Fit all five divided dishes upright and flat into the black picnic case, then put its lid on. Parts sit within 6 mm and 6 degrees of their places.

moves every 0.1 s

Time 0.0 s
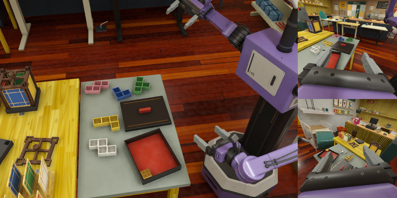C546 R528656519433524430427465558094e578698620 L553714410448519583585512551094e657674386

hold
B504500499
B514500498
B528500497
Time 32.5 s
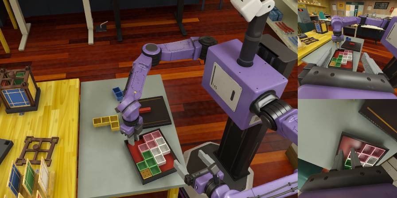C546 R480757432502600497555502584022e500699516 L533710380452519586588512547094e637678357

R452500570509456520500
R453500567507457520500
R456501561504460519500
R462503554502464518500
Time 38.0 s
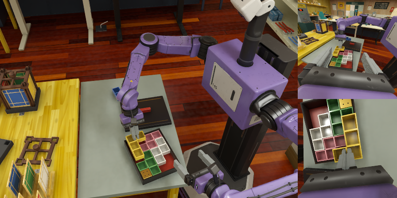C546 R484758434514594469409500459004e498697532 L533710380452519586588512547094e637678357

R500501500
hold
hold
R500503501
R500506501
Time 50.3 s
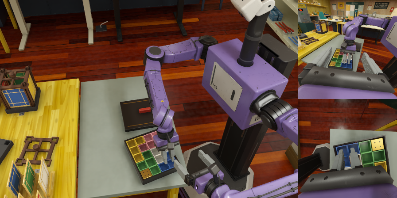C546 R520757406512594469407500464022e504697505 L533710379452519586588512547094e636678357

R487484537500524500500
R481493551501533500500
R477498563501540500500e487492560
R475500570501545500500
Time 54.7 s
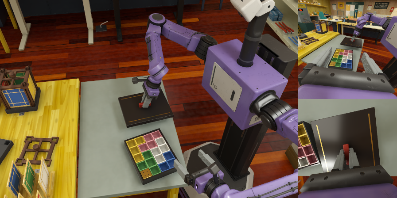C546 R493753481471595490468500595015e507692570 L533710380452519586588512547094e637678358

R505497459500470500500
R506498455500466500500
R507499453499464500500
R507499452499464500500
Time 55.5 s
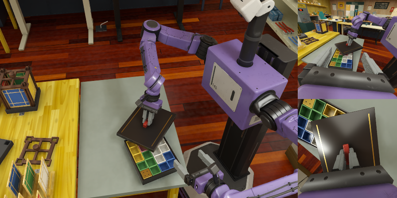C546 R497752450487595473410500543015e500690549 L533710380452519585588512547094e637678358

R508499453500463500500
R508499454499464500500
R508499454499464500500
R508499455499465500500
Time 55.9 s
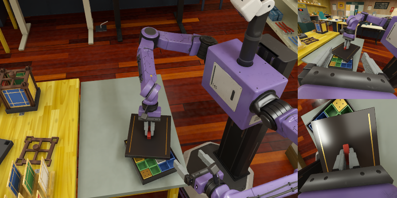C546 R499753435500595470400500502015e498692535 L533711380452519585588512547094e637678357

R507500458499467500500
R506502463499470500500
R505504472499477500500
R503505481499484501500
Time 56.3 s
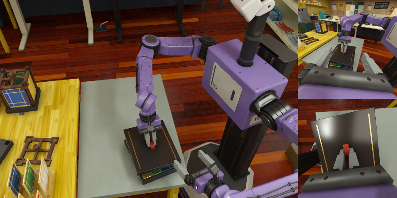C546 R502753422511595471406501466015e499694521 L533711379452519585588512547094e637678357

R502506490
R501506496500496500500
R500504499
R500502500
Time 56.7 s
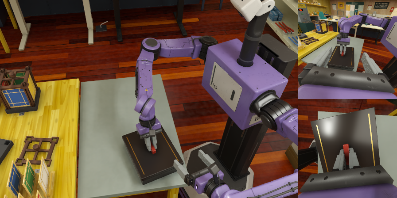C546 R502755419513595472409500459015e500695518 L533710380452519586588512547094e637678357

hold
hold
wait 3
R500500500
R501501499
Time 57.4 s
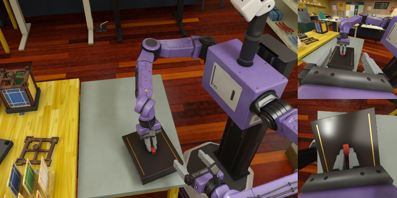C546 R502756419513595472409500459015e500696518 L533710380452519586588512547094e637678357

R501503499
R501504500
R501505500
R500505501
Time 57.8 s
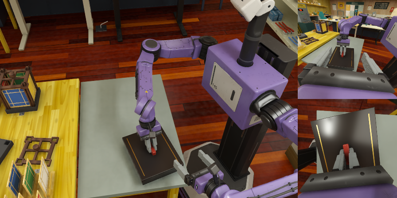C546 R502758419513595472409500459015e500696518 L533711380452519586588512547094e637678357

R500507501
R500508501
R500509500
R500508500
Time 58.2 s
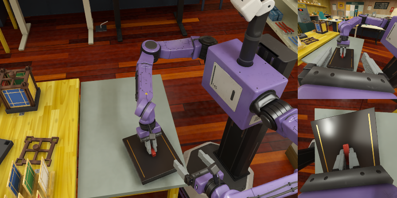C546 R502761419513595472409500459015e500698518 L533710380452519586588512547094e637678357

R500506500
hold
R500502501
R501500501 L500500500
hold
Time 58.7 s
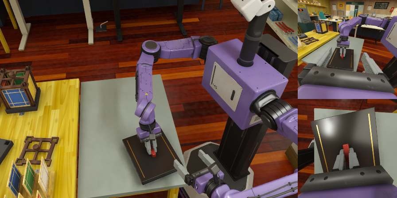C546 R502761419513595471409500459015e499698518 L533710380452519585588512547094e637678357

hold
R501501501500500500526
hold
R500501500
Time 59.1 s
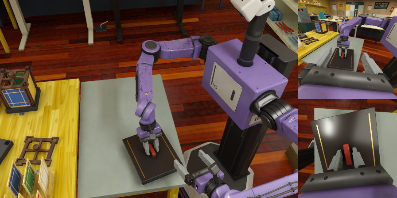C546 R502761419513595471409500459041e499698518 L533710380452519586588512547094e637678357

hold
R500499500500500500540
R500493500500500500540
R500485501500500500522
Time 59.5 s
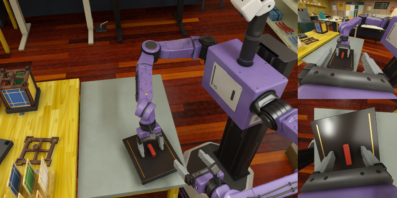C546 R502761419513595471409500459081e499698518 L533710380452519586588512547094e637678357

R502470504
R505458508
R511450517
R516450525
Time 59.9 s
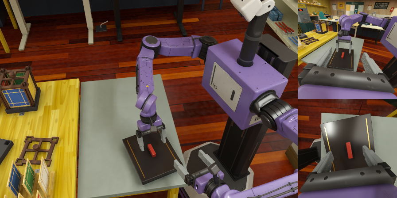C546 R504749421513595471409500459093e500692521 L533710380452519586588512547094e637678357

R519460531
R519473533501500500500
R516486527
R511494519
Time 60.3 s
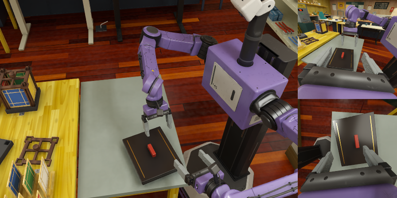C546 R510738431512595471409500459093e499686531 L533710380452519586588512547094e637678357

R506498510
R503500505
hold
hold
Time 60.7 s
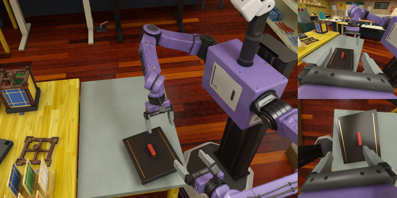C546 R511738434513595472409500459093e499686533 L533710380452519586588512547094e637678357

hold
R500500500
hold
hold
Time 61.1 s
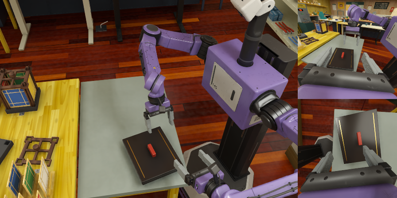C546 R511738434513595472409500459093e499686533 L533710380452519586588512547094e637678357

hold
hold
hold
hold
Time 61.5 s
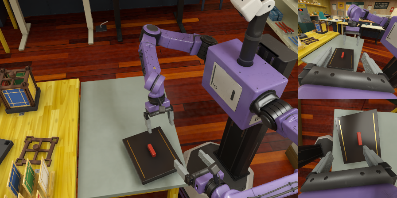C546 R511738434513595472409500459093e499686533 L533710380452519586588512547094e637678357

done
